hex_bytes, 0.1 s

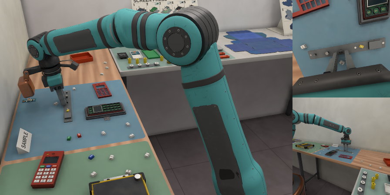R -324 535 921, 15 99 4, 31 0 -95, 23. Camera 1372, 0 49 87, 100 0 0

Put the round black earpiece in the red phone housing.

802801807800800800EBD
